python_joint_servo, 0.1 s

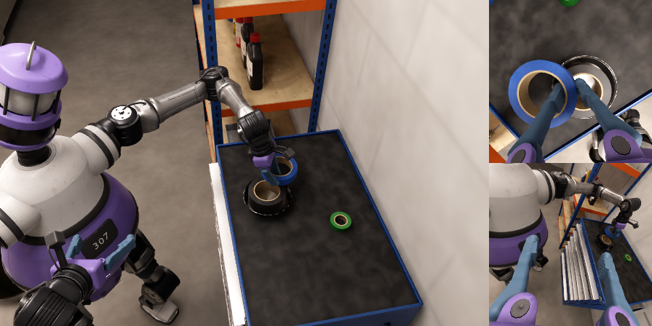R joints 76 31 -36 101 -47 89 -40, 364 -71 1279, -43 79 -44, 85 52 10, 100. L joints 85 76 -71 112 -101 93 54, 473 433 1068, 30 11 -95, 35 -94 0, 16. Torso joints 253. Camera 858 -259 2003, -39 55 -74, 82 57 -1
right.servo_j([1.327, 0.536, -0.626, 1.767, -0.824, 1.561, -0.704])
right.gripper.move(0.100)
left.servo_j([1.489, 1.331, -1.240, 1.957, -1.769, 1.624, 0.944])
left.gripper.move(0.016)
torso.move(0.253)

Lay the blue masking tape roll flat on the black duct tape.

left.servo_j([1.488, 1.281, -1.236, 1.992, -1.780, 1.650, 1.020])
left.gripper.move(0.000)
